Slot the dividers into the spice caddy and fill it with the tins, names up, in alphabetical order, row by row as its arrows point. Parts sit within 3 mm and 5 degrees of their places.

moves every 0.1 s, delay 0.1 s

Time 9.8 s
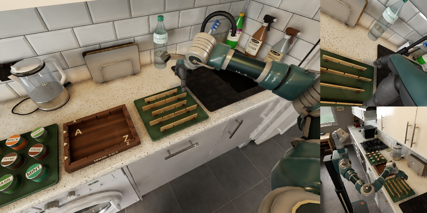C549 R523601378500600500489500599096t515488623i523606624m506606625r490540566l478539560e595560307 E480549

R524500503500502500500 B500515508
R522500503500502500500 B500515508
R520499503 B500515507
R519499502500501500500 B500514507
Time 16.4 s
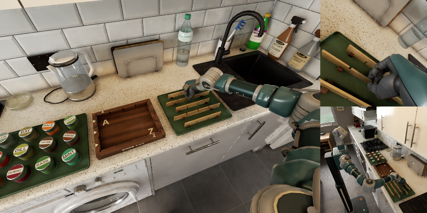C549 R537640391500600500466500594000t515540624i524555625m506555626r490540560l479539555e595570303 E480549

R498475498t501507498i499495499m499495498r500501498l500501498
R494471496
R484473492t501507498i499496498r499501498l500501499
R471480486m500496498r499501499l500501499
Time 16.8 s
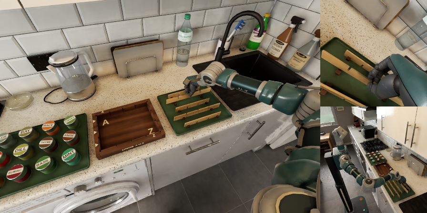C549 R537631391500600500466500594000t515539624i524554626m506554625r491541558l479540552e596568303 E480549

R459488481e491497510
R453493478t501507498m500497499r500502500e487502512
R450497476499499500500r500501500e484505514
R449499475i499497499
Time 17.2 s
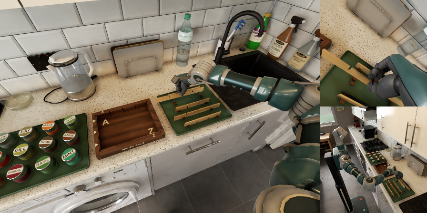C549 R523626384500600501466500594000t515539624i524554625m506554626r490542557l478541551e593567306 E480549

R449500475m500496498
R448499475l500500501
R448499475
R448499475
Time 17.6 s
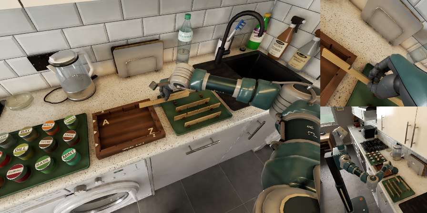C549 R502625375500600500466500594000t515540624i524555625m507554626r490543557l478541551e584570313 E480549

R449500476
R449500476
R448500476500499500500
R449499475
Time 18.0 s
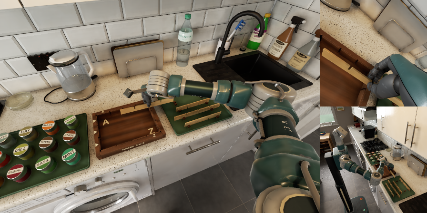C549 R482626366500600500466500594000t515539624i524555625m507554626r490543557l478541552e571574320 E480549

R453500477
R459502480
R470504486
R481505490
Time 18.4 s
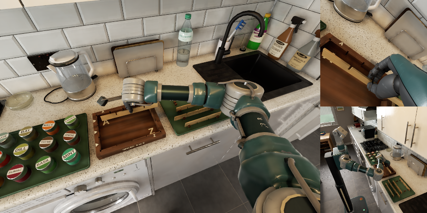C549 R463626357500600500465500594000t515540624i524555625m507554626r490543557l478541552e555578325 E480549

R492504495
hold
hold
hold
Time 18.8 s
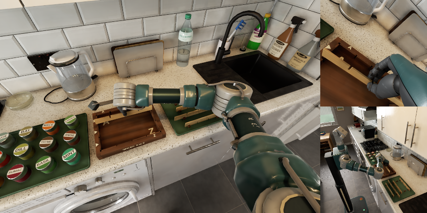C549 R458628355500600499465500594000t515540624i524555625m507554626r490543557l478541552e551579325 E480549

R499504499503500499500
R498509499504499498500
R498510498503499498500
R499506499
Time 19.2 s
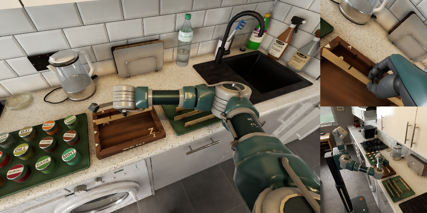C549 R458629356501600502465498594000t515540624i524555625m507554626r490543557l478541552e550580325 E480549

R499503499
R499502499
R499501500
R499501502
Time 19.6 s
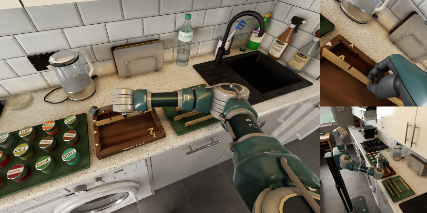C549 R458631356502600503465498593000t515540624i524555625m507554626r490543557l478541552e550580325 E480549

R498500503
R498500503
R499501500
R500501496
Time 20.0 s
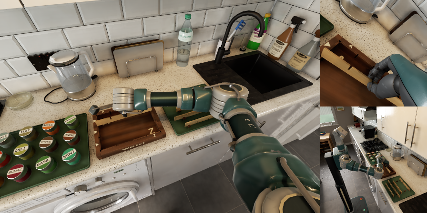C549 R457632357502600503465498594000t515540624i524555625m507554626r490543557l478541552e549580325 E480549

R501501495
hold
hold
hold
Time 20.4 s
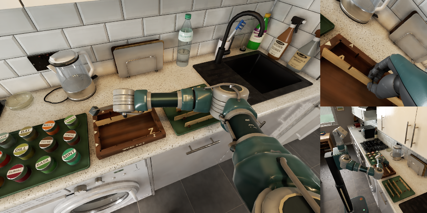C549 R458632356502600503465498593000t515540624i524555625m507554626r490543557l478541552e549581325 E480549

hold
hold
R500500499
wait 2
R500501498
hold
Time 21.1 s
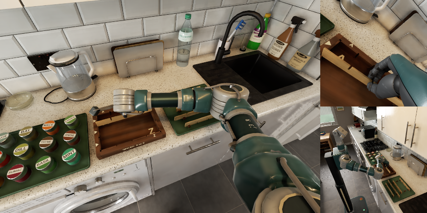C549 R458632356502600503465498593000t515540624i524555625m507554626r490543557l478541552e550581325 E480549

R499504498
R499506498
R500509498
R500509498501500500500
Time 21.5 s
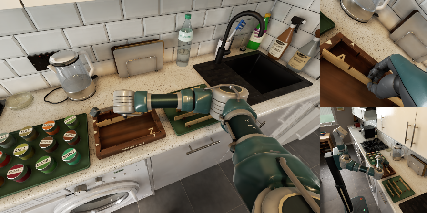C549 R458634356502600503465498594000t516540624i524555625m507554626r490543557l478541552e550582324 E480549

R500510499
R500510499
R500507499
R499504499
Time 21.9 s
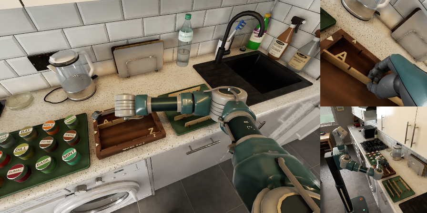C549 R458638356502600504465497594000t516539624i524555625m507554626r490543557l478541552e549584324 E480549

R499502499
hold
hold
Rt500503499i500499500m499498499
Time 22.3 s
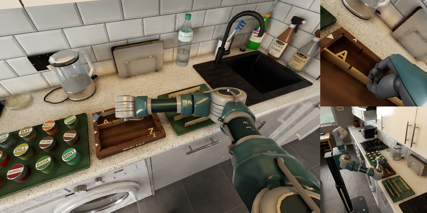C549 R458639356502600504465497594000t516539624i524555625m507554626r490543557l478541552e549584324 E480549

R499499498t499500500i500499500m500499500
R499498498t500499500i500501500m500501500
R499496499t500498500i500502500m500502500
R499490499t500498500i500503500m500503500
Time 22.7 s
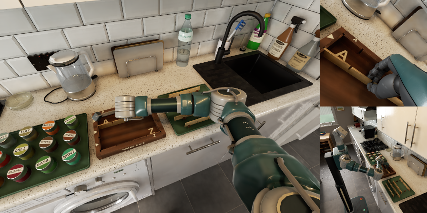C549 R458639356502600504465497594002t515538624i524555626m507555626r490543557l478541552e549584324 E480549

R501483499t500497500i500503500m500503500
R506480499t500494500i500506500m500507500r500500502l500500502
R515481501t500494500r500500504l501497503
R531486503i500504500r500499503l501498504
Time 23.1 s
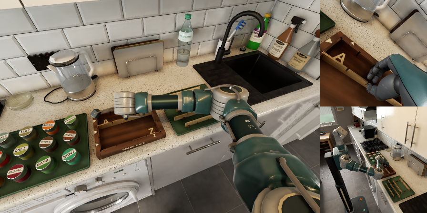C549 R459633356502600504465497593010t515535624i524559625m507560626r490542557l478541553e551581325 E480549

R545491505499500500500r500499502l500500502
R555496506m500500499r500498504l500500502
R558498507499501500500
R559500506499501500500r500499503l501500502
